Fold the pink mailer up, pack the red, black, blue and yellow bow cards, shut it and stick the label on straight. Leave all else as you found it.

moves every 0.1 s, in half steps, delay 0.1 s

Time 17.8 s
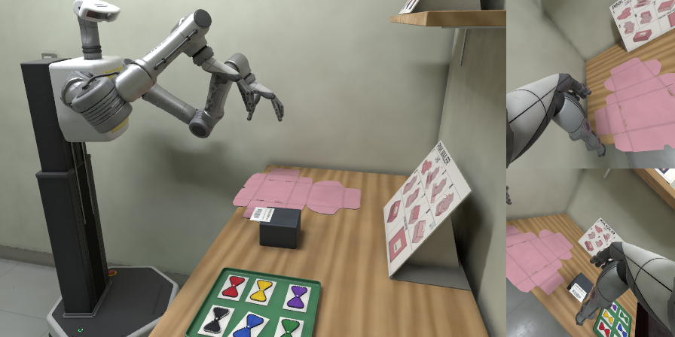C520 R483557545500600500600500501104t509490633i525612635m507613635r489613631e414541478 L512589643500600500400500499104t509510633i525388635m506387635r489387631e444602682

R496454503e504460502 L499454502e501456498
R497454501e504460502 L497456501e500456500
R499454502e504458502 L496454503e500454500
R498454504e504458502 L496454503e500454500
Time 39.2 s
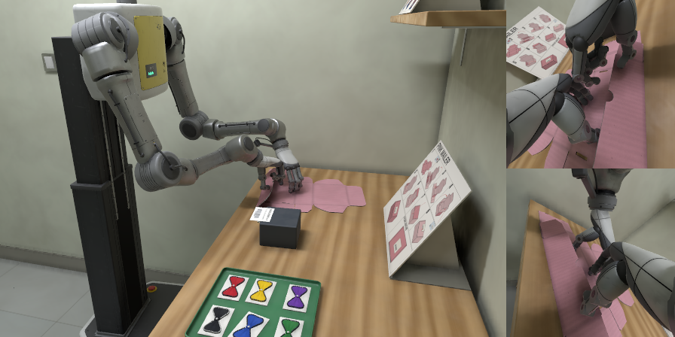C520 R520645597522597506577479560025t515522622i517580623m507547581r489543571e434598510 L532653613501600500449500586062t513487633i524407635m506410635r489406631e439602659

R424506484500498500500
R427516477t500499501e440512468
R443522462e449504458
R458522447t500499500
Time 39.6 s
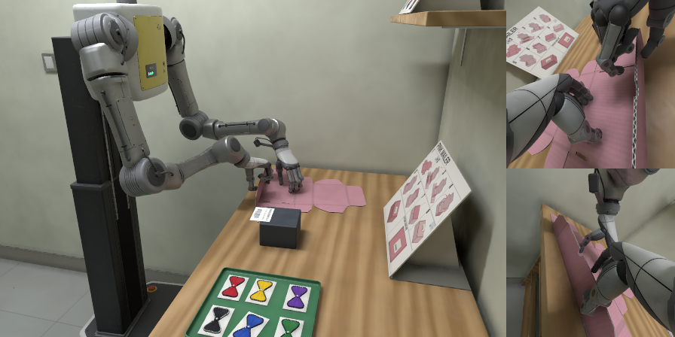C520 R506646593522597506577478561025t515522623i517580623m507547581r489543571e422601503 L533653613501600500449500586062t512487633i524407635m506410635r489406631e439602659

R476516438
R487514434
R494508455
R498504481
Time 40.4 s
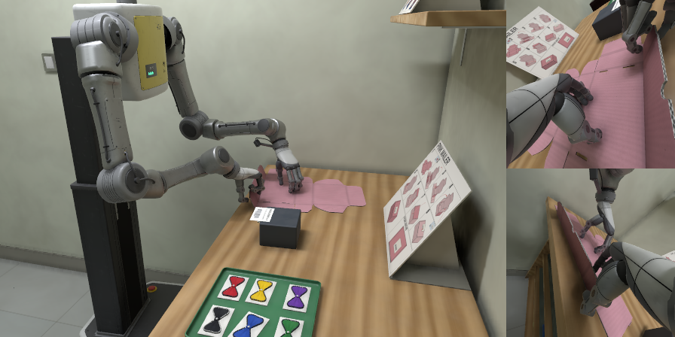C520 R501649579522597506577479561026t515521622i517580623m507547581r489543571e418599493 L533653613501600500449500586062t512487633i524407635m506410635r489406631e439602659

R556500498484498506500
R556498502492490507500
R552498516497480507500t500501500i500499500
R546500528496474509500t500501500i500498500
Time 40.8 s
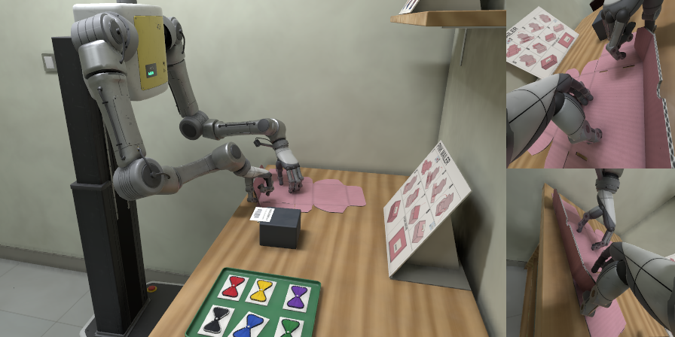C520 R511649578518598498575488565027t515521622i517580623m507547581r489543571e433595494 L532653613501600500449500586062t512487633i524407635m506410635r489406631e439602659

R538500542496470509500t500503499m500500499
R527500550496466509500t501508498i501494498m500500497r500500498e596456507
R512502554498466508500t501513497i502489496m500500496r500500497e587456512
R501506555498466508500t501516497i502486495m500500496r500500497
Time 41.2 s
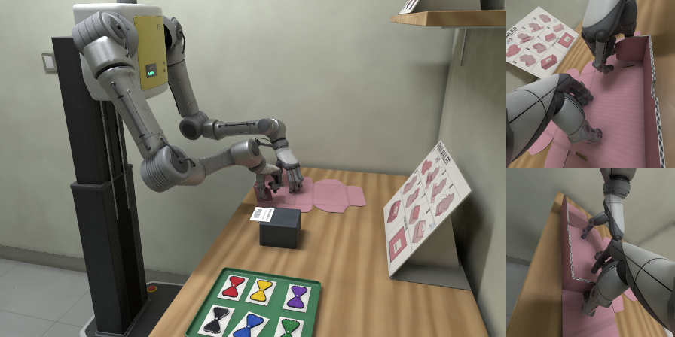C520 R517650587513599498559494580020t515525621i517575622m507547579r489543570e451587496 L533653613501600500449500586062t512487633i524407635m506410635r489406631e439602659

R486510553498466508500t499497501i499504502m500500502r500500502
R477512549498466508500t498492503m500500502
R472514540499470506500t498489503m500500502
R473514529499474506500t499494501m500500502
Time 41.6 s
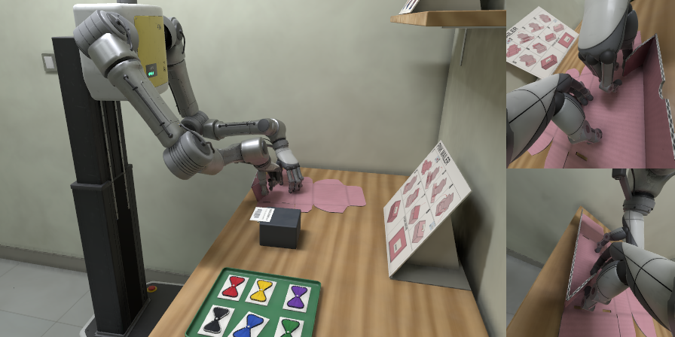C520 R514652597508600499539498592020t515525622i517575623m507547579r489543571e462580500 L533653613501600500449500586062t512487633i524407635m506410635r489406631e439602659

R482510516500484504500
R496502503499496502500
R517490482500510500500
R533476462503520499500t500499500i500502500
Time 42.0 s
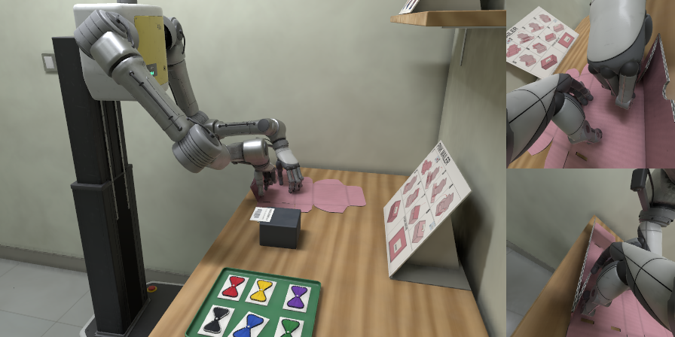C520 R511653599507600499531499595025t515521623i517577623m507547580r489543571e465578500 L533653613501600500449500586062t512487633i524407635m506410635r489406631e439602659

R531464444503528499500
R515454439503532499500i500503500
R497434454503534499500
R491420472503534499500t500501499
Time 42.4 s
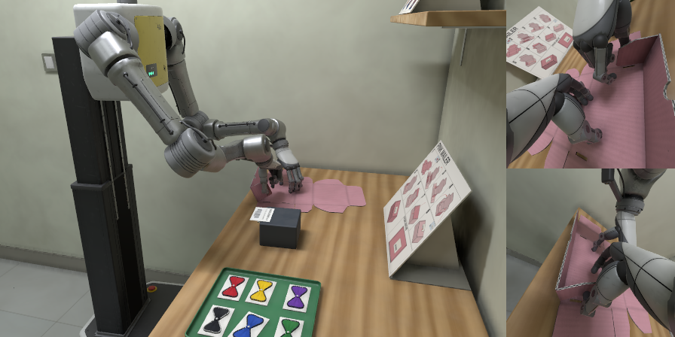C520 R516645588507600500549497587027t515520623i517579623m507547580r489543571e458580491 L533653613501600500449500586062t512487633i524407635m506410635r489406631e439602659

R520430467504530497500
R558454452504528495500
R580486438507526494500
R581512432507526494500
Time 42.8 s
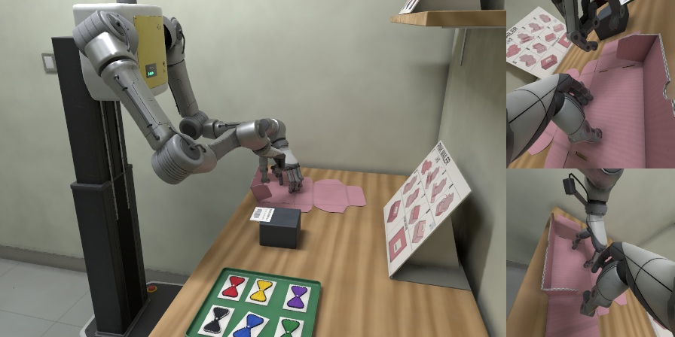C520 R522632580509600502566492574026t515521622i517580623m507547580r489543571e454581486 L533653613501600500449500586062t512487633i524407635m506410635r489406631e439602659

R576530432507524494500e486506491
R576538436508524493500e488510503
R581548450508526493500e491518524
R578550466508524493500
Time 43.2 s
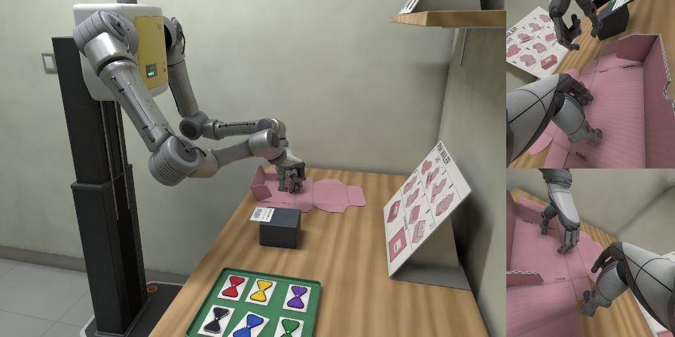C520 R538638567514599505578486561026t515521622i517580623m507547580r489543571e452582487 L533653613501600500449500586062t512487633i524407635m506410635r489406631e439602659

R551534484504516495500
hold
R502504501499502497500
R498502504
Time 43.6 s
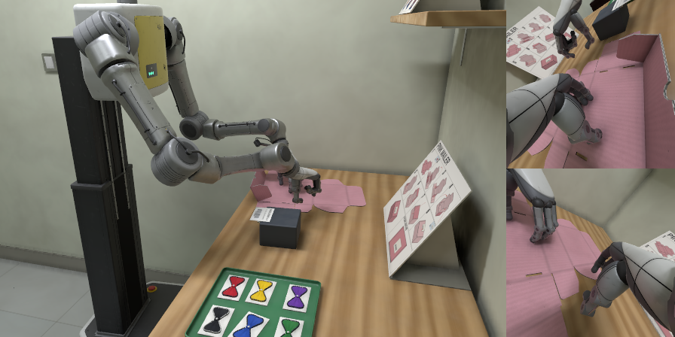C520 R547644563516598507583483553026t515521622i517580623m507547580r489543571e452584491 L533653613501600500449500586062t512487633i524407635m506410635r489406631e439602659

hold
R501504503
R502520501
R500538500
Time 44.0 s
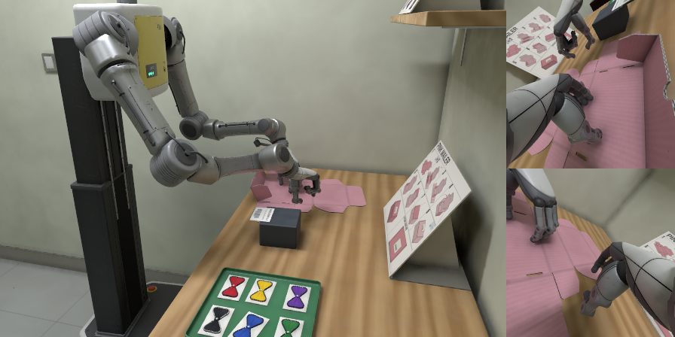C520 R547645563517598507583482553026t515521622i517580623m507547580r489543571e452585492 L533653613501600500449500586062t512487633i524407635m506410635r489406631e439602659

R498550504
R499548506
R500536509
R501522507
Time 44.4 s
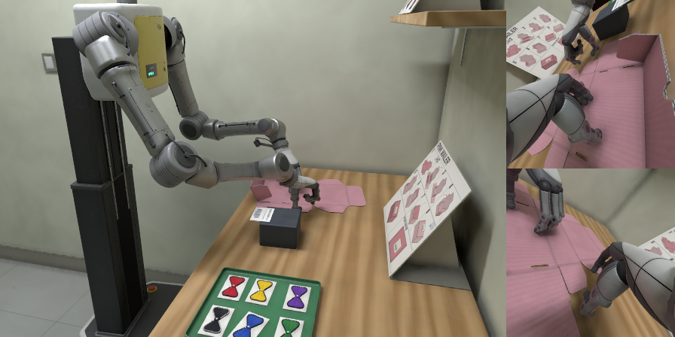C520 R547654564517598507583482553026t515521622i517580623m507547580r489543571e450588497 L533653613501600500449500586062t512487633i524407635m506410635r489406631e439602659

R502510510
R502504514t500500501
R504504520
R504502520
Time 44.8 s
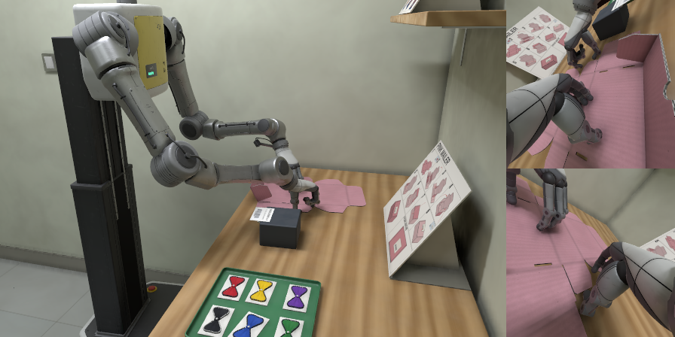C520 R547655566517598507583482553026t515522621i517580623m507547580r489543571e451588499 L533653613501600500449500586062t512487633i524407635m506410635r489406631e439602659

R502498514t500500501
R500494513t500502501
R499488511506498501500
R499482511512496503500t501504500
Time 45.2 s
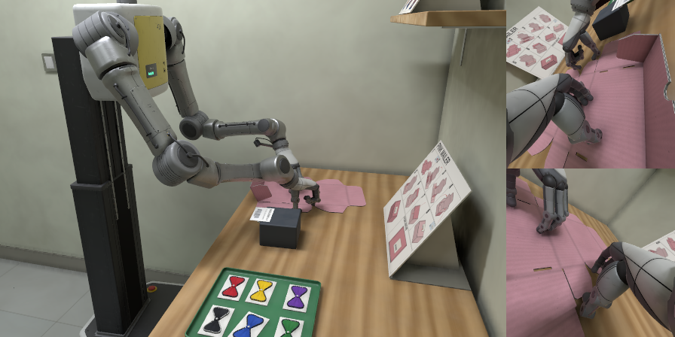C520 R548654567517598507583482554030t514518623i517580623m507547580r489543571e452588499 L533653613501600500449500586062t512488633i524408635m506411635r489406631e439602659

R499478511515492505500t501506499
R500478513517492506500
R502478514517492506500t501507499
R501478516517492506500t501508499
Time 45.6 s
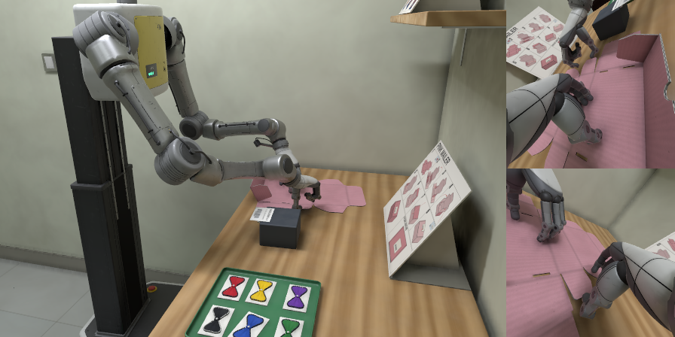C520 R548651568513598517580479556030t514517623i517580623m507547580r489543571e456583493 L533653613501600500449500586062t512488633i524408635m506411635r489406631e439602659

R500478518515494505500
R501480516512496503500t502509498
R499486502t502509498
R498490486t502509499
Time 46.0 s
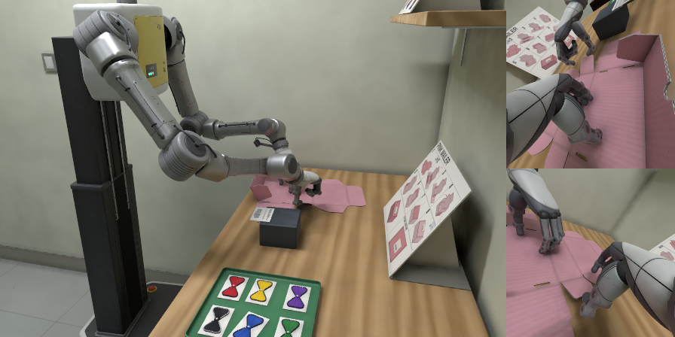C520 R548646570509596526578477558027t515520622i517580623m507547580r489543571e459579489 L533653613501600500449500586062t512487633i524407635m506411635r489406631e439602659

R499496484502500501500
Rt500502500
Rt499496501
Rt499494501
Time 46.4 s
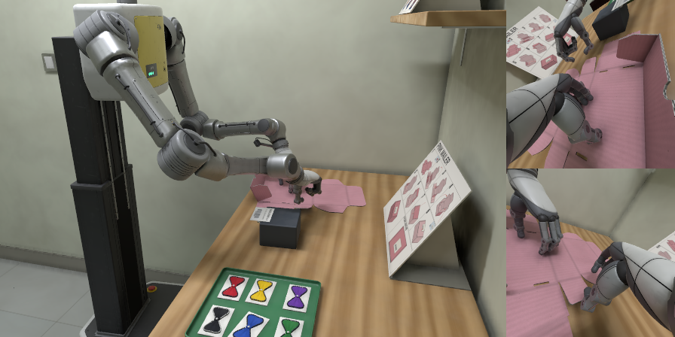C520 R547645568509596527578476558020t516527621i517580623m507547580r489543571e458578487 L533653613501600500449500586062t512487633i524407635m506410635r489406631e439602659

R502504501
R501518494
R500534487
R499542488
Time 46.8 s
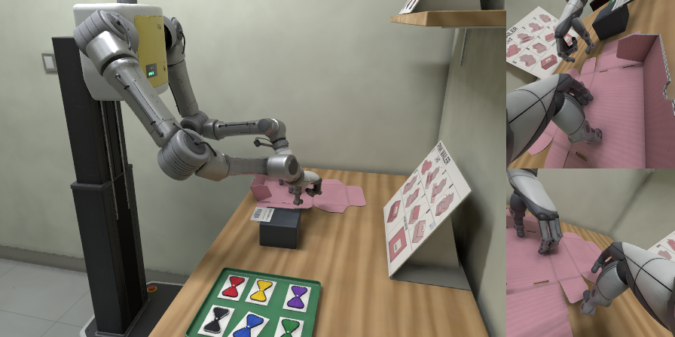C520 R547647567509596527578476558026t515522622i517580623m507547580r489543571e458578487 L533653613501600500449500586062t512487633i524407635m506410635r489406631e439602659

R500538500
R501526516
R504512529
R509492533
